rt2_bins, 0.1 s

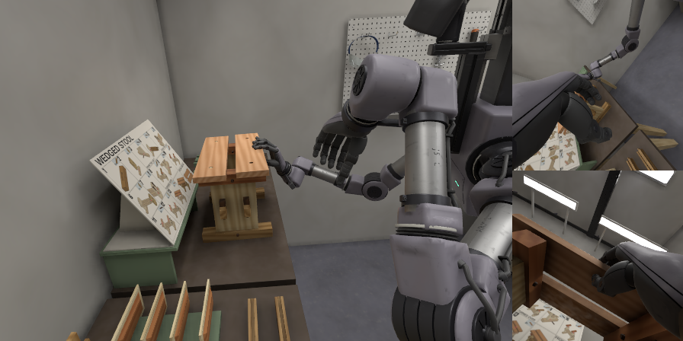R 689 -66 1054, 76 62 19, -22 -2 97, 13, tips 21 55 118, 24 84 126, 5 81 126, -14 88 122, -39 98 105. L 361 263 1174, 25 3 -97, -24 97 -3, 57, tips 15 -11 124, 24 -82 126, 5 -82 126, -14 -83 121, -36 -83 109. Base. Camera 320 813 1416, 35 -84 -40, -93 -36 -5

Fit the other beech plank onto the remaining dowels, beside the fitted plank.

0 128 128 125 128 128 128 255 128 128 128 128 128 128 128 128 128 128 128 128 128 128 128 128 128 128 128 128 128 104 128 128 128 128 128 128 128 128 128 128 128 128 128 128 128 128 128 128
